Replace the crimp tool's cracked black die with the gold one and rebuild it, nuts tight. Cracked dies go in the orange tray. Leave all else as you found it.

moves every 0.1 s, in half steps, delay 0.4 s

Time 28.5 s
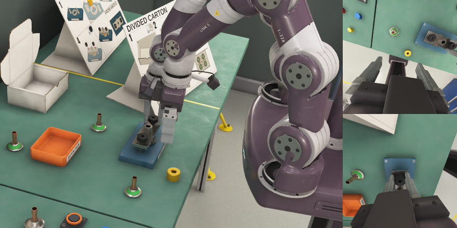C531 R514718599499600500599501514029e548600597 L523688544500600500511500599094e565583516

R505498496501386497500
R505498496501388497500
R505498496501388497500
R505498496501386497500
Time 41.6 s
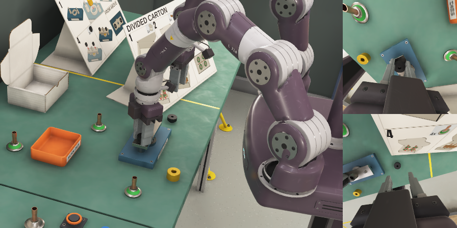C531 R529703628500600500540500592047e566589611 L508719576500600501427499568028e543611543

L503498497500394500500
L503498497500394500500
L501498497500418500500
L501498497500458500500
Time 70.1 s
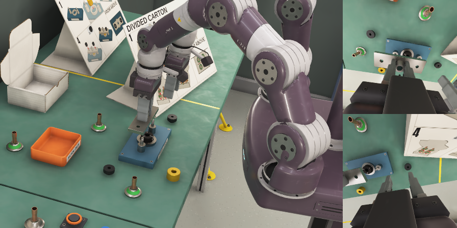C531 R523704613489599500524503597047e566589602 L505701576500600501525500597024e547603536

R475536430504478518500 L455480397
R483558453501490508500e460546476 L455480405e490494472
R492544473 L472486440
L492492477
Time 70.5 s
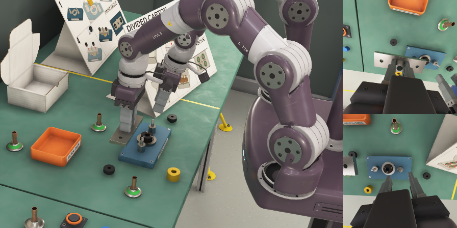C531 R514706595473596499500501600047e564591594 L495698555500600501525500597024e543600525

R502496495499500503500
hold
hold
hold
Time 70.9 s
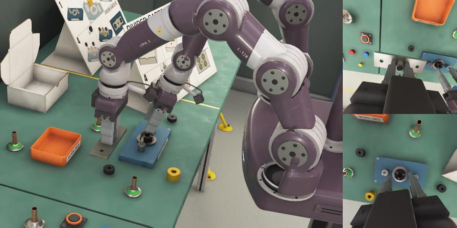C531 R511715587469595498493499600047e558597590 L487695539500600501525499597024e541599518

hold
L500496500
hold
hold
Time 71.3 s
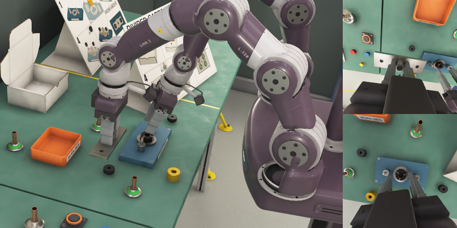C531 R511715586468595498493500600047e558597590 L487695539500600500525500597024e541599518

hold
R500518500
R497536503
R499540503
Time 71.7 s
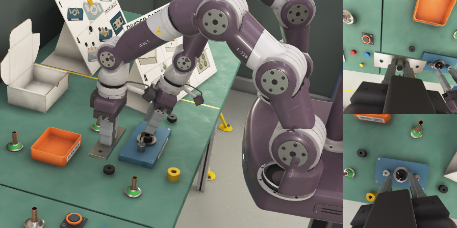C531 R511715586468595498493500600047e558597590 L487695539500600500525500597024e540599518

R501532502
R503522501
R502510499
R502502499
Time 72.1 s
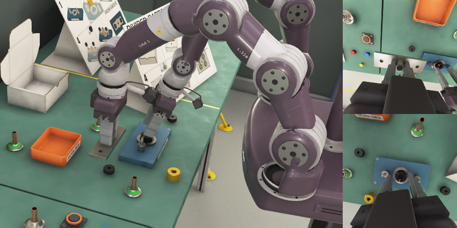C531 R510720587468595498493500600047e555602590 L487695539500600500525500597024e540599518

hold
hold
R502498499500498500460
R502498499500498500460e546522503
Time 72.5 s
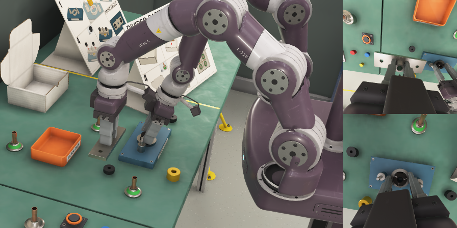C531 R510724587468595498493500600047e553604590 L487695539500600500525500597024e540599518

R502498499500500500465
hold
R502496499
R502478499
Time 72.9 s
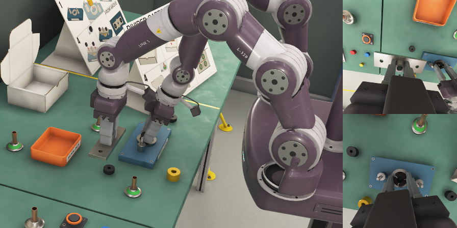C531 R510724587468595498492500600036e553605590 L487695539500600500525500597024e540599518

R502456499
R497428499500498500500
R490410497
R458426490500498500500
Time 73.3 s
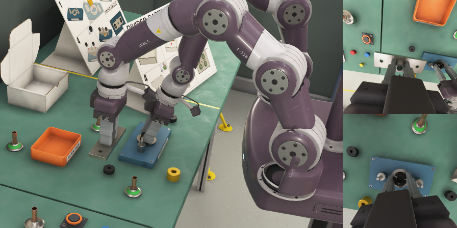C531 R510723587468595498492500600035e554603590 L487695539500600500525500597024e540599518

R420458480500498500500
R398482475
R392490473501498502500
R392492473501496502500
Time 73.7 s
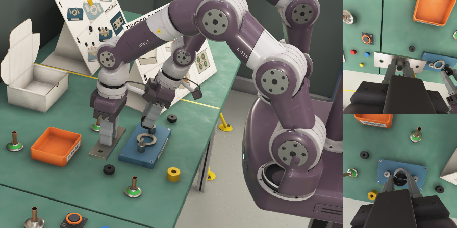C531 R507707586468595497491500600035e562594591 L487695539500600500525500597024e540599518

R394490472 L504494501
R395490474499498503500
R393492475499498504500
R391496473499496504500
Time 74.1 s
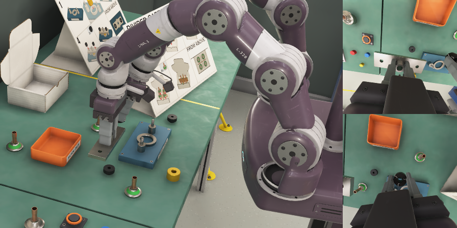C531 R484705581469595497489499599035e551601588 L487695539500600500525500597024e540599518

R395504474
R418534478
R447568487
R475558494
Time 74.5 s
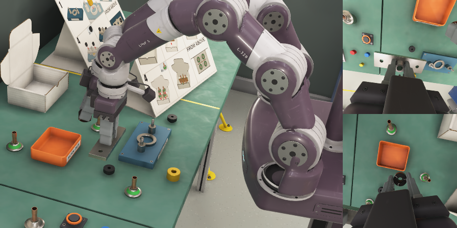C531 R461704575469595496487500599035e538613585 L487695539500600500525500597024e540599519

R493524498
hold
hold
hold
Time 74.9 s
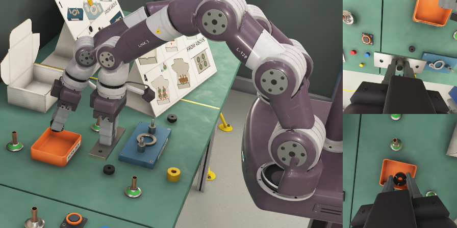C531 R448715572469595496486500599035e528629584 L487695539500600500525500597024e541599518

hold
hold
R503496501
R503496503
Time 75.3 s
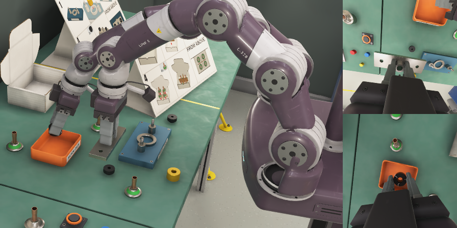C531 R448715572468595496486500599035e528629583 L487695539500600500525500597024e540599518

hold
hold
R502498499
R504504494500498500500
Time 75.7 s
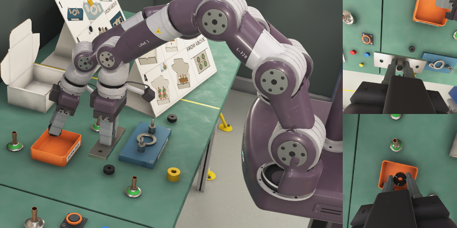C531 R448715572468595496486500599035e528629584 L487695539500600500525500597024e540599518

R514524485500496500500
R519542481500494500500
R514550486
R507546495
R504534499
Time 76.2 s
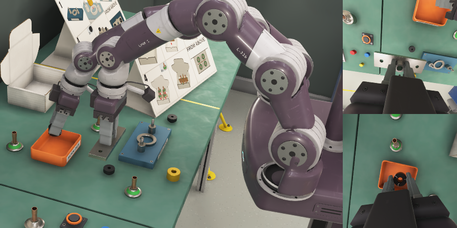C531 R448716571468595496485500599035e528630583 L487695539500600500525500597024e540599518

R503516501
hold
R504502501
hold
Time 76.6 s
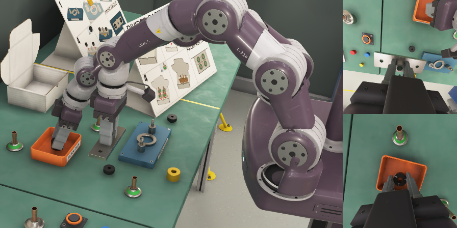C531 R450727569469595495483500599035e526636582 L487695539500600501525500597024e540599518

hold
R502502499500500500510
hold
hold
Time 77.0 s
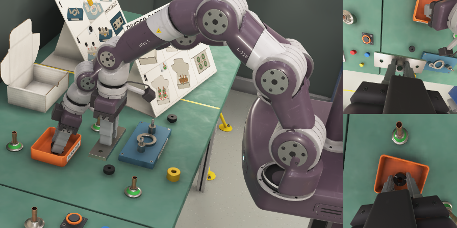C531 R450728569468595495483500599035e526636582 L487695539500600500525500597024e540599518

hold
R505480502
R510440505500496500500
R519408510503492501500
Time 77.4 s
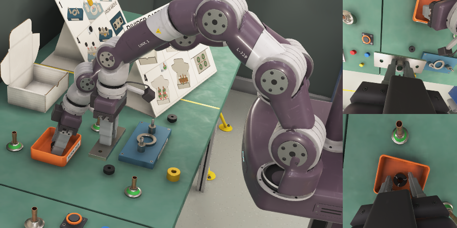C531 R450729569468595495483500599045e526636582 L487695539500600500525500597024e540599518

R538402516504490501500
R557420524504490499500
R582450532504490499500
R598474537504490499500
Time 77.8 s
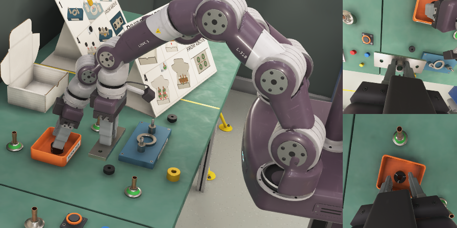C531 R452718570468595495480499598045e529627583 L487695539500600500525500597024e540599518

R606484534502490499500
R607488525503490497500
R610490510504490494500
R612494492505490490511
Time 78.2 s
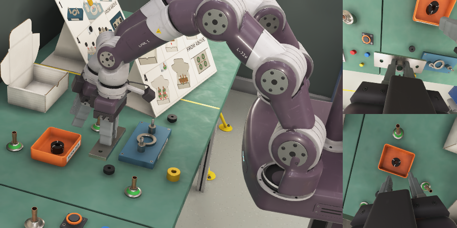C531 R467707576467594495473496596045e541610586 L487695539500600500525500597024e540599518

R611498473507490483500
R607502460506490476500
R603504448506490476500
R601502443505490479500
